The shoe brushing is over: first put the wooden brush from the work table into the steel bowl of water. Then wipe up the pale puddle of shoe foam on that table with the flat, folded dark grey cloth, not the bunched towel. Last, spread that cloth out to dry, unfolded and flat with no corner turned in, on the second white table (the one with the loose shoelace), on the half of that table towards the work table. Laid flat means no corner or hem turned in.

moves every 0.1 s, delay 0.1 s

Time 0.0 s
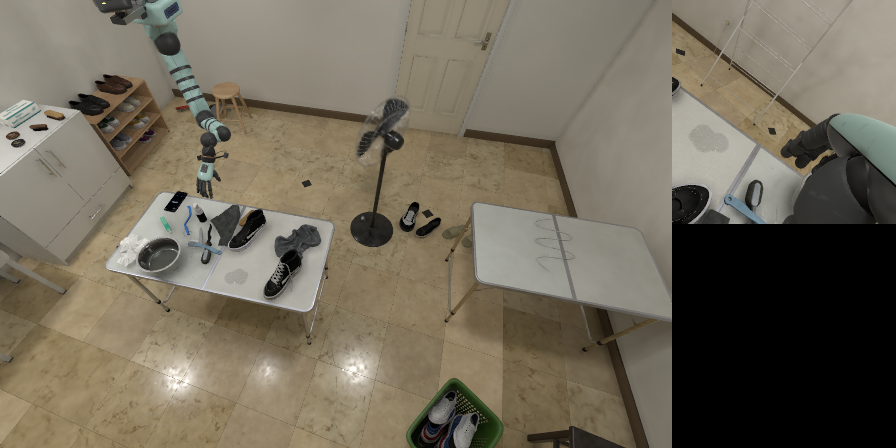C553 R353795526500600500478500403096t515488623i526605624m505606625r484606622l460602603e333758616

hold
B505500500
B518501500
B533502499
B543502499
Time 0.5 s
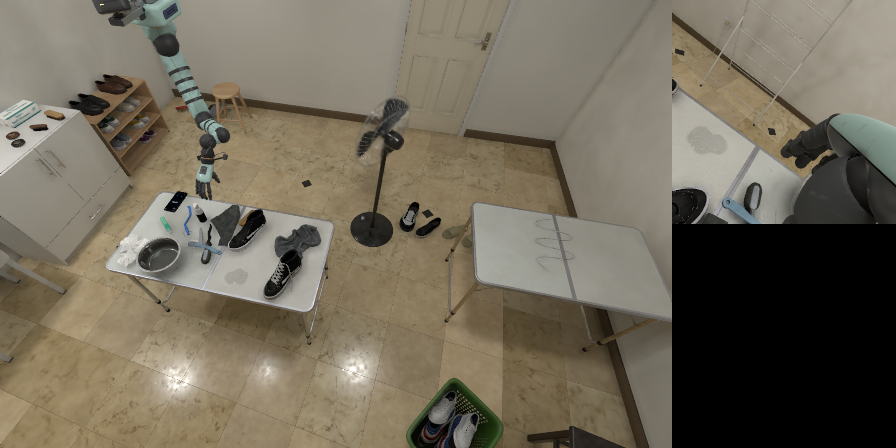C553 R352795521500600500478500403096t515488623i526605624m505606625r484606622l460602603e332758613

B543502499
B533501500
hold
hold
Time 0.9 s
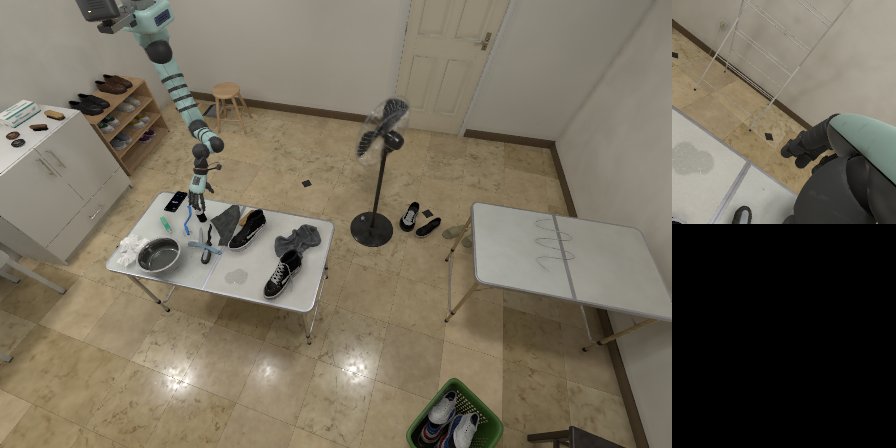C553 R349794504500600500477500403096t515488623i526605624m505606625r484606622l460602603e329758596

hold
hold
hold
hold
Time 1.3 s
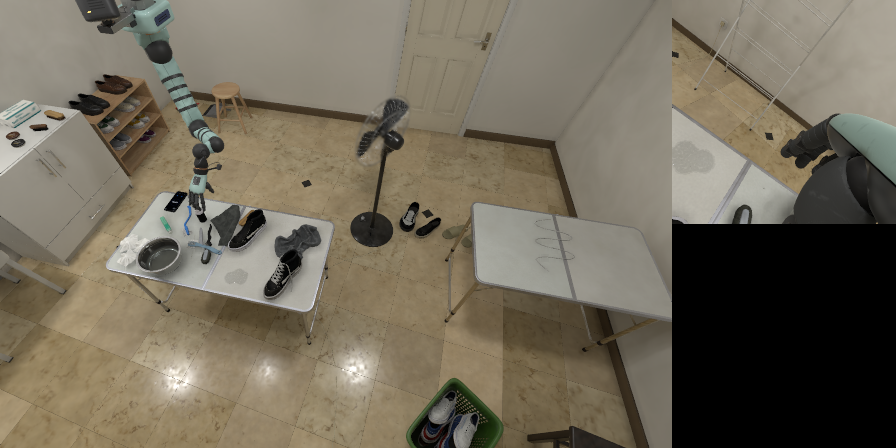C553 R349795505500600500477500403096t515488623i526605624m505606625r484606622l460602603e329758595

hold
hold
Rr501487501l501497502
Rr503461494l505476506
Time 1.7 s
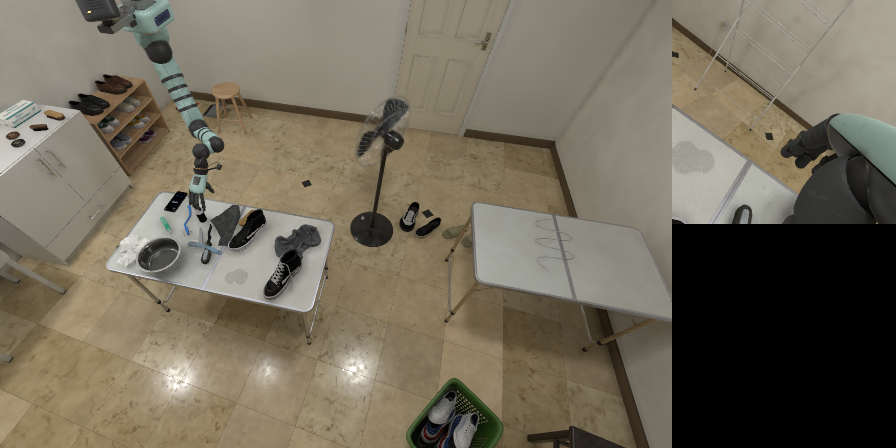C553 R349795505500600500477500403096t515488623i526605624m505606625r484606622l460602603e329758595

Rr505440468l511445493
Rr503450451l512441464
Rr501477454l507465452
hold
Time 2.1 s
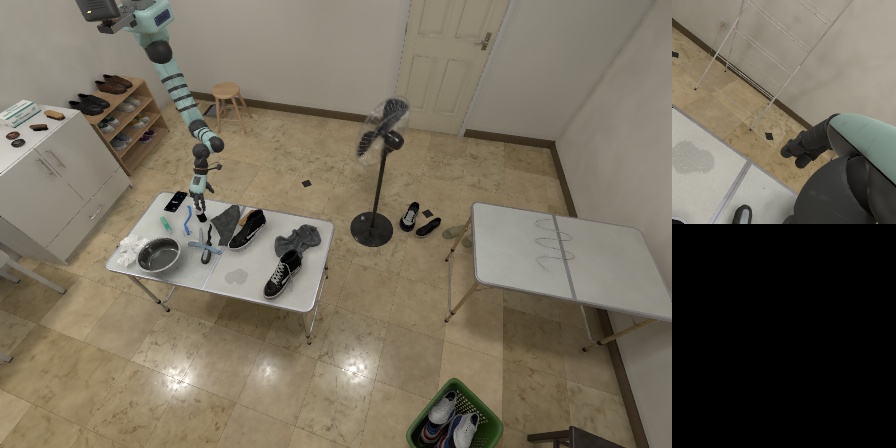C553 R349795505500600500477500403096t515488623i526605624m505606625r489541582l473539583e329758595

Rl500500489
Rt500501500i500499500m500499500r500500497l500501496
R504504507500495500500t500504501i500496501m500496500
R509509516499487500500t500507501i499493501m500493500
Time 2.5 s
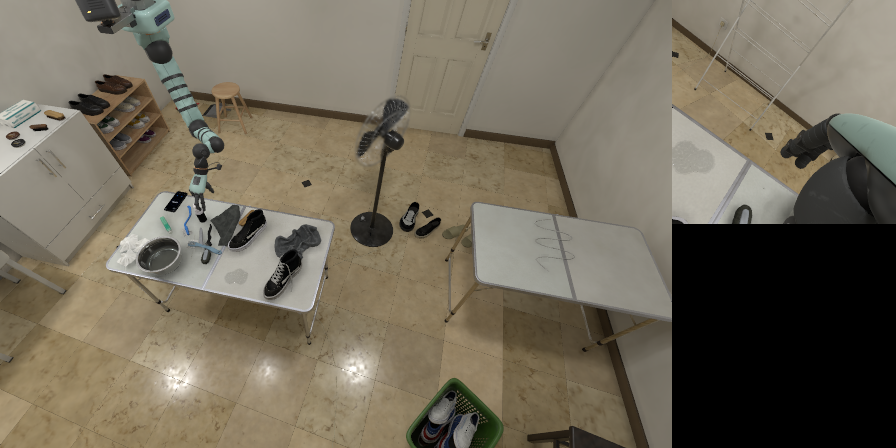C553 R349795505500600500477500403096t515488623i526605625m505606625r489540567l473537561e329758595

R510513522498483499500t500509501i499491501m500490500
R510513523498482499500t500510500i499490500m500489500
R512513523498482499500t500510500i499490500m500489500
R512512523498482499500t500511500i499490500m500489500
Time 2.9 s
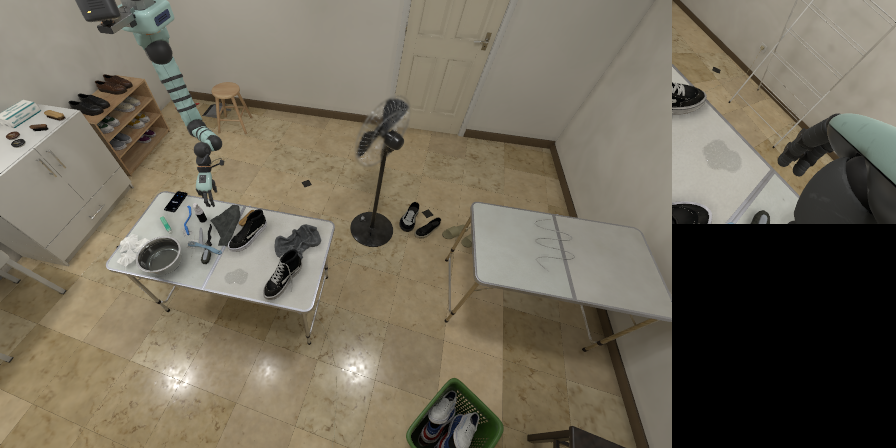C553 R353799513500600498500498400081t515498624i525594626m505595625r489540566l473538559e321765607

R511512523499482499500i500498500m500496500
R512512522499482498500t500501500
R512512523498482498500t500501500i500499500m500498500
R511513524498482498500t500508500i500496500m500496500
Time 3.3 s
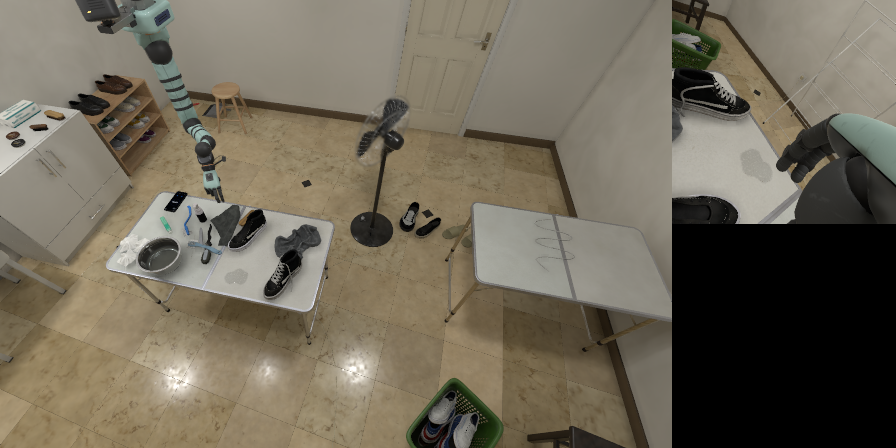C553 R359806524502600496531496405065t515508624i524588626m505587625r489540566l473538559e310770619

R512513523499482498500t499500500i500501500m500499500
R512513523499482498500t500499500i500499500m500499500
R513512523499482498500t500497500
R512513523499483498500
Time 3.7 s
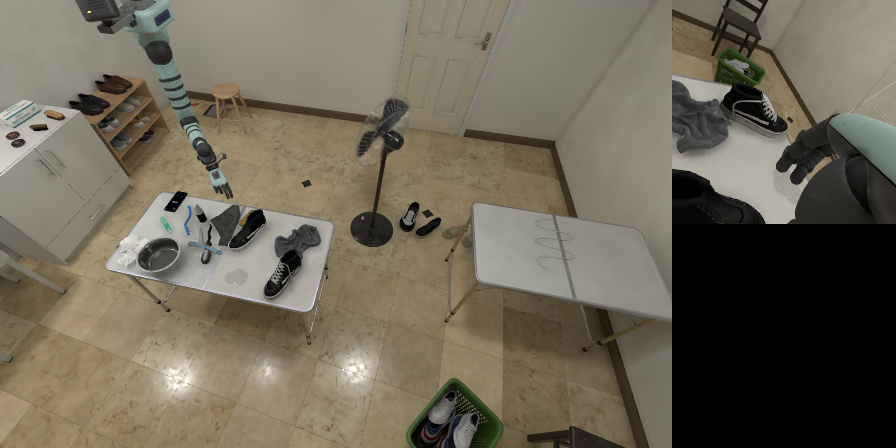C553 R365811534504600495555493417061t515509624i524586626m505585625r489540566l473538559e303771628

R512513522499482498500
R512513523499482499500
R512513522499482499500
R511513522499482499500
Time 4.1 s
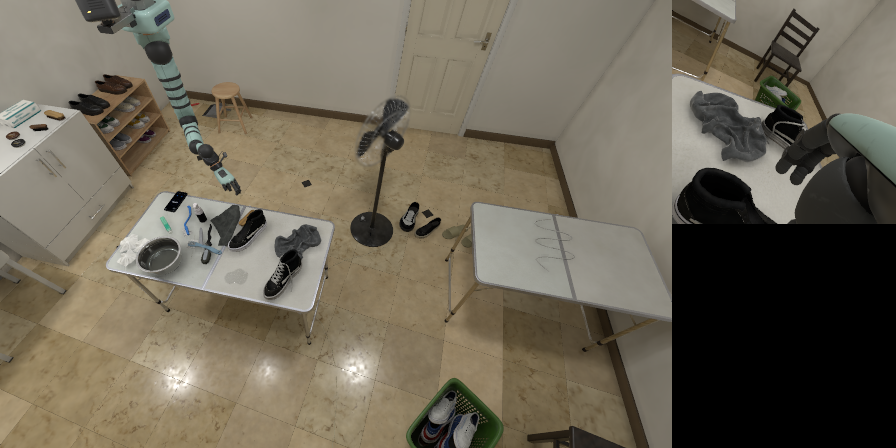C553 R370817544507600494575491435061t515509624i524585626m505584625r489540566l473538559e301771631

R508509515499488499500
R504504506500495499500
hold
hold
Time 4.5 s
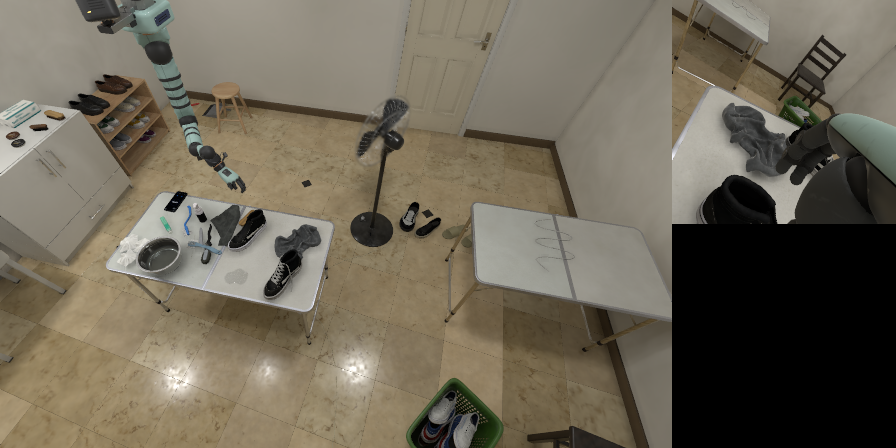C553 R373820550508599494584490447061t515509624i524585626m505584625r489540566l473538559e301771631

hold
R500502499
R500506500e500507500
R500512500e500514500
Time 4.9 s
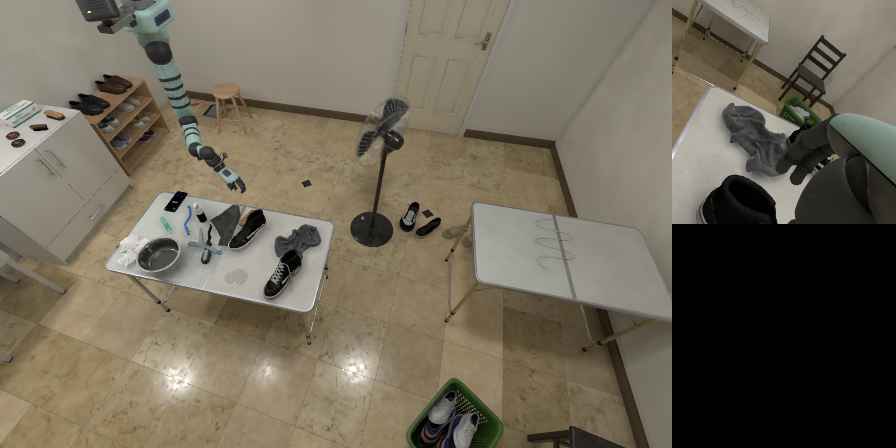C553 R373821549509599494584490447061t515509624i524585626m505584625r489540566l473538559e301771631

R500518500e500519500
R500522500e500520500
R500526500e500521501
R500525500e500521501
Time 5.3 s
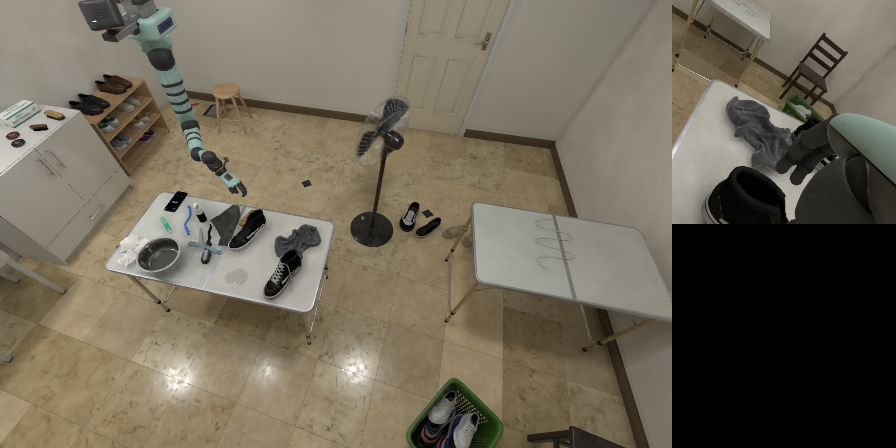C553 R373828550509599494584490447061t515509624i524585626m505584625r489540566l473538559e301779631

R500522500e500521500
R500520500e500521500
R500520500e500521500
R500520500e500521500
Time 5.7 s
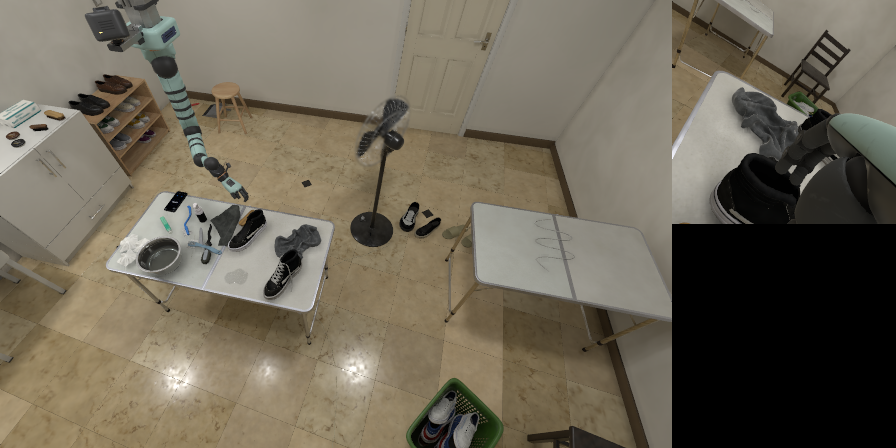C553 R373838550509599494584490447061t515509624i524585626m505584625r489540566l473538559e301788631

R500521500e500521500
R500521500e500521500
R500520500e500521500
R500521500e500521500
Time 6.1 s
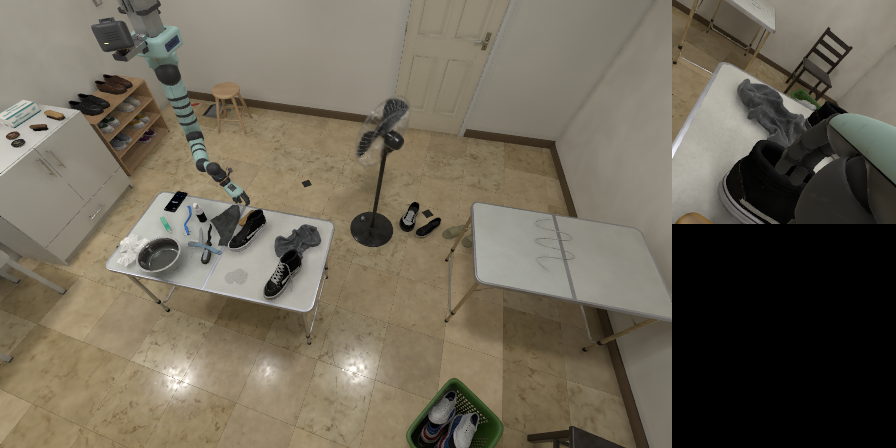C553 R373849550509599494584490447061t515509624i524585626m505584625r489540566l473538559e301797631

R500520500e500521500
R500521500e500521500
R500520500e500521500
R500520500e500521500
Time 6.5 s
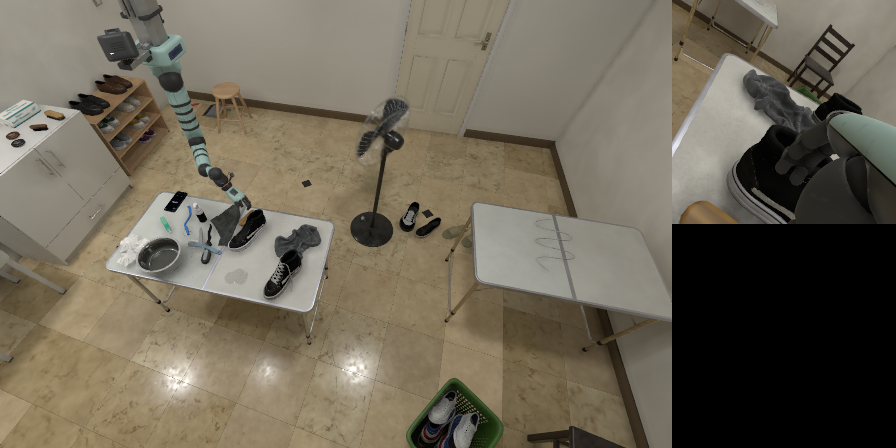C553 R373858550509599494584490447061t515509624i524585626m505584625r489540566l473538559e301807631

R500518500e500521500
R500514500e500519499
R500507500e500512499
hold
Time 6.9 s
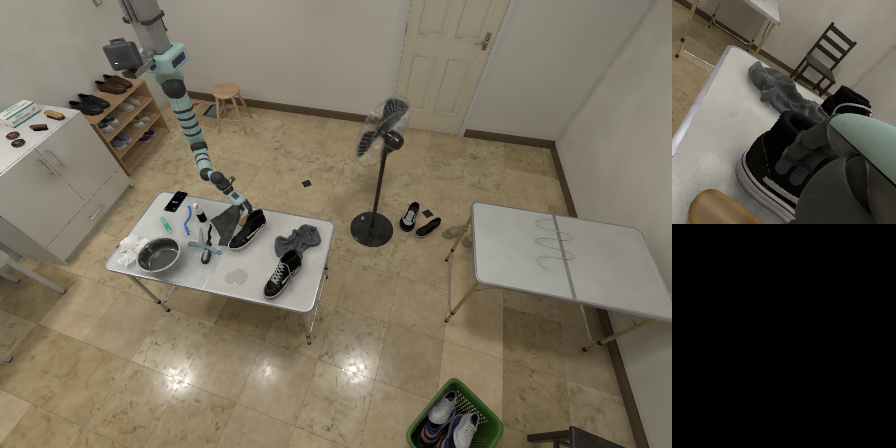C553 R373865550509599494584490447061t515509624i524585626m505584625r489540566l473538559e301816631

hold
hold
hold
R500512499
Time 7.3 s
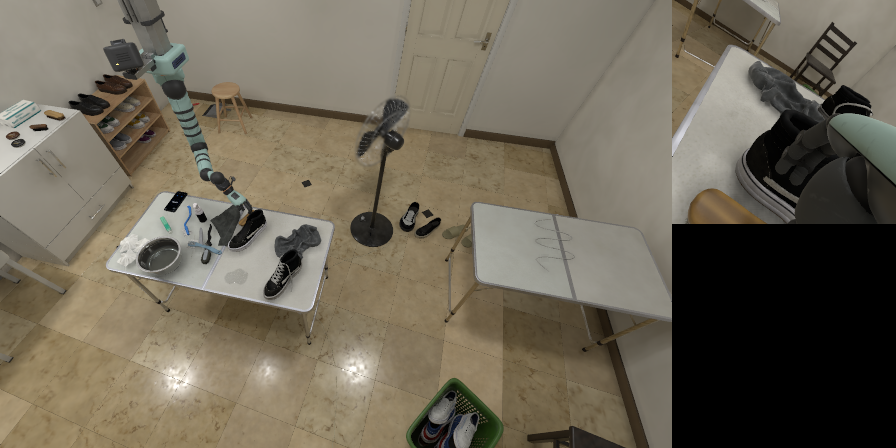C553 R373865550509599494584490447061t515509624i524585626m505584625r489540566l473538559e301817630

R500523499
R501525500
R501522499
R500520499
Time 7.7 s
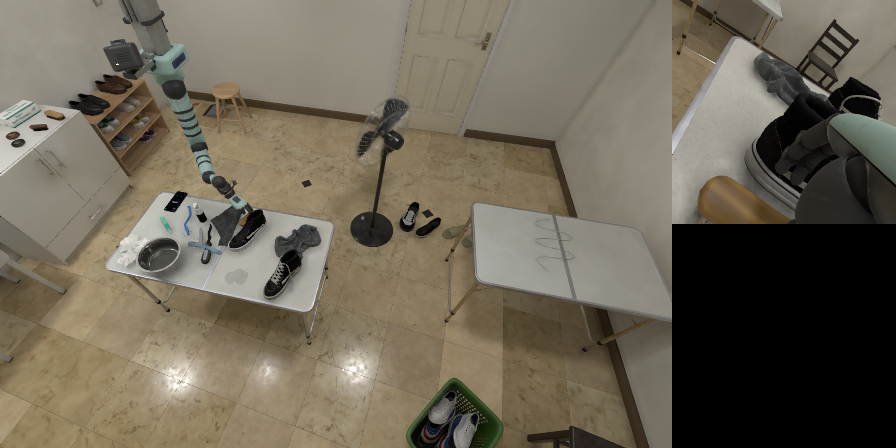C553 R373874549509599495584490447061t515509624i524585626m505584625r489540566l473538559e301817631

R500519500
R500518501
R500517500
R500510500
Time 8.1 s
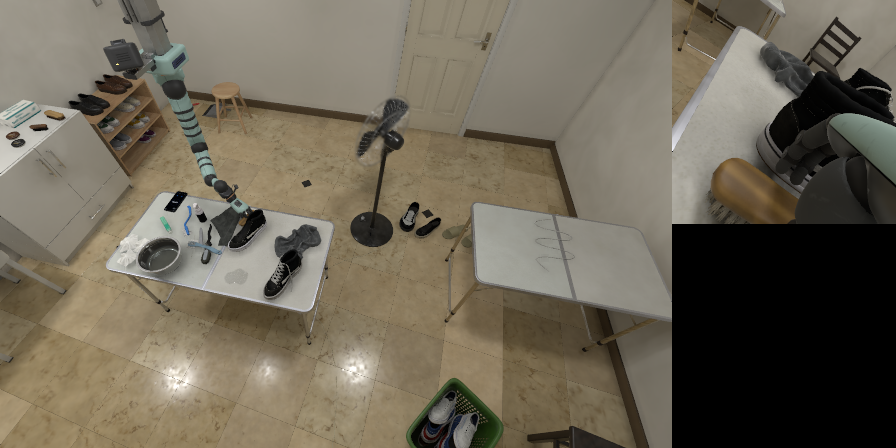C553 R373882549509599495584490447061t515509624i524585626m505584625r489540566l473538559e301817630

R500503500
hold
hold
Rt500503500i500497500m500496500
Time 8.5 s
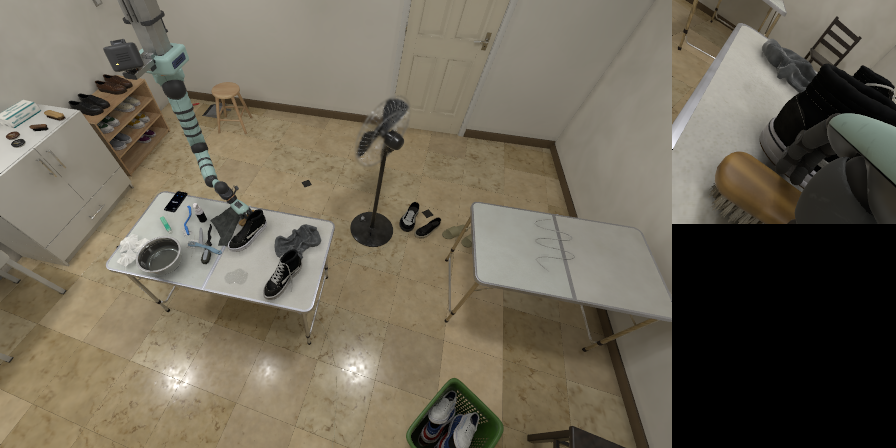C553 R373884549509599494584490447061t515509624i524585626m505584625r489540566l473538559e302817630

Rt500505500i500496500m500495500
Ri500496500m500495500
Rt500504500i500496500m500495500
Rt500504500i500495500m500495500
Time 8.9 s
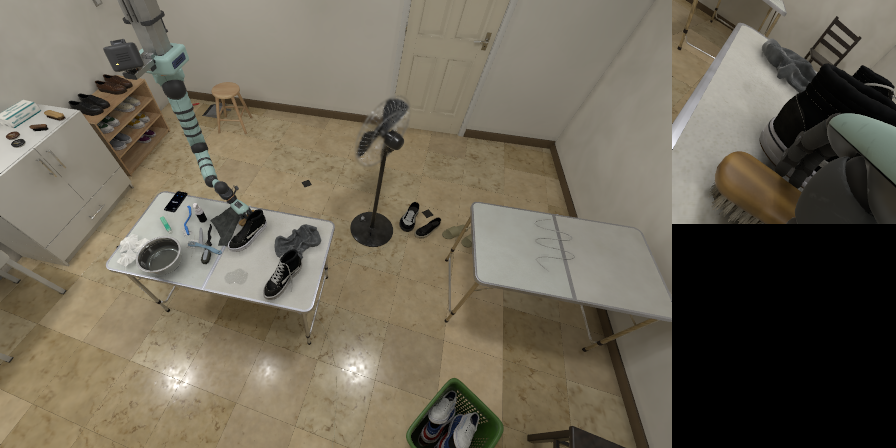C553 R373884549509599494584490447052t515513624i524581626m505579625r489540566l473538559e301817630

Rt500504500i500495500m500495500
Rt500504500i499494500m500495500
Rt500504500i499494500m500495500
Rt500504500i499494500m500495500
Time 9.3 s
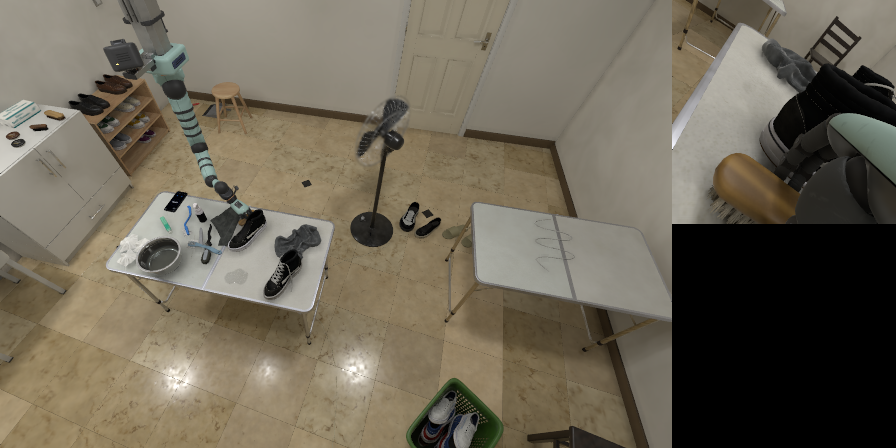C553 R373884549509599494584490447041t515518624i523574626m505573625r489540566l473538559e301817630

Rt500499500i499494500m500499500
Rt500504499i500497499m500498499
Rt501513498i500495498m500495498r500500498l500500498
Rt502522496i499492498m500491497r500500497
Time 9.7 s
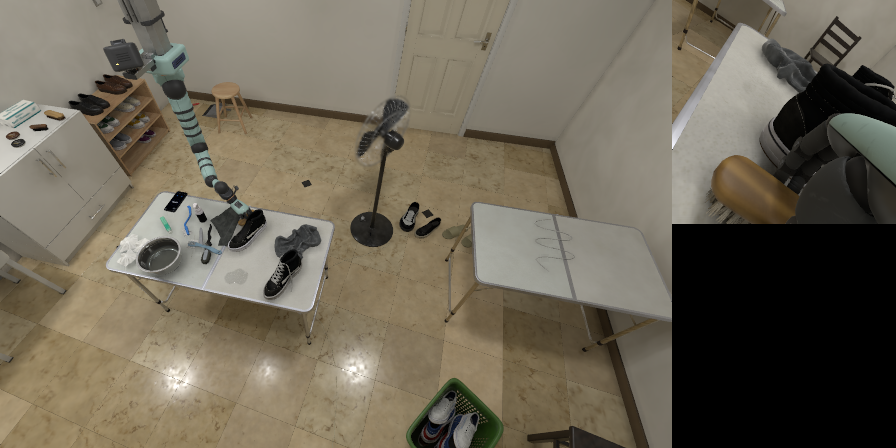C553 R373884549509599494584490447038t515518624i523570626m505571625r489540566l473538559e301817630

Rt502523495i499490498m500490497r500500497l500500497
Rt502522495i499488498m500489497r500500497
Ri499488497r500500497l500500498
Rr500500497l500500498
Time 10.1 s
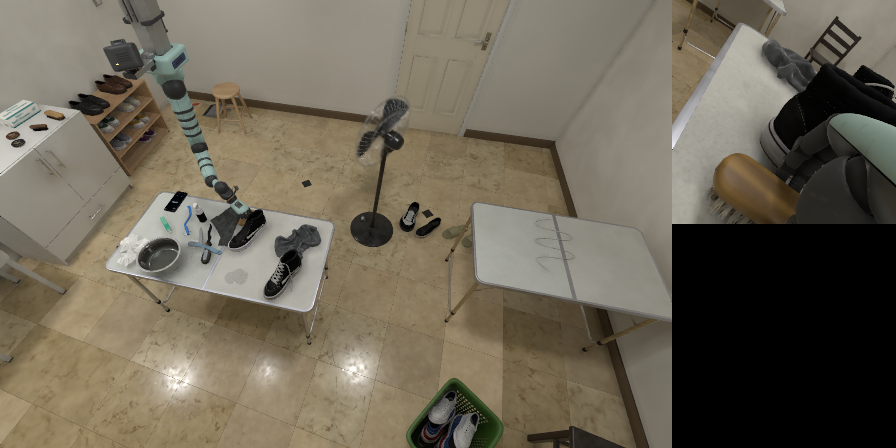C553 R373884549509599494584490447035t515520624i523570626m505570625r489540562l473538556e301817630

Rr500500497l500500498
hold
R499492500t502523494r500501497l500501498
R498479501
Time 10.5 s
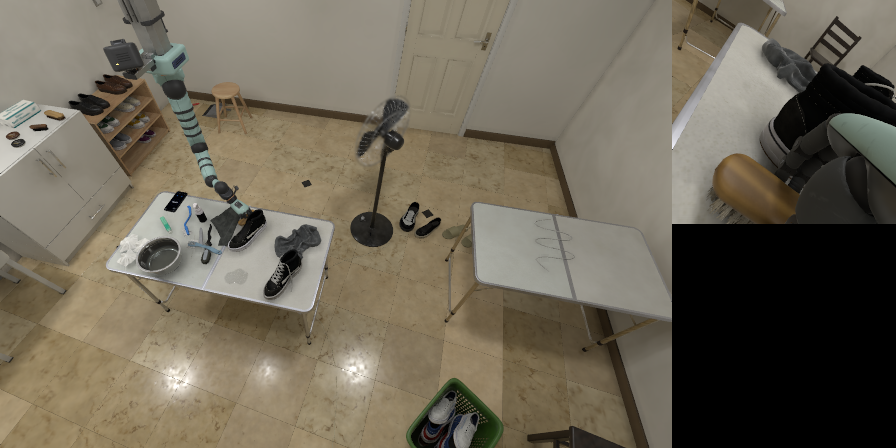C553 R373884549509599494584490447035t515520624i523570625m505570625r489540559l473538554e301817630

R498470502
R497467502r500501499l500501498
R493469498500502500500
R487474491500504500500
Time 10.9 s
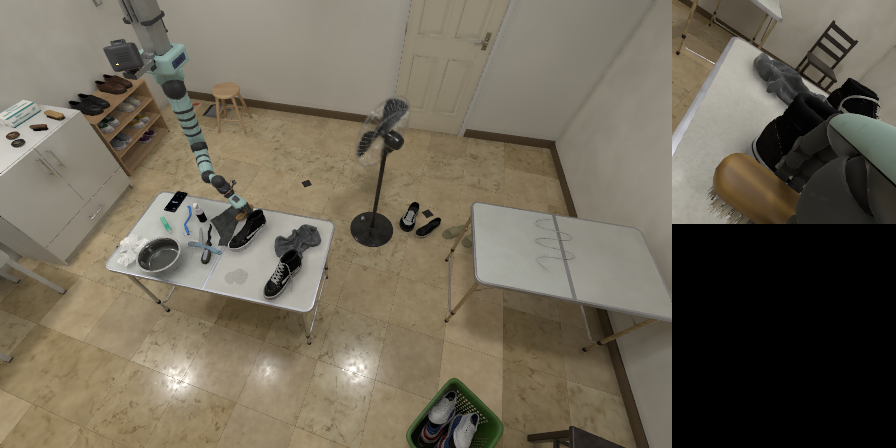C553 R372870550509599494584489446035t515520624i523570625m505570625r488542556l472539552e300817632

R480479482500508499500
R471484471500513499500
R465487466500515500500
R463488464500515500500
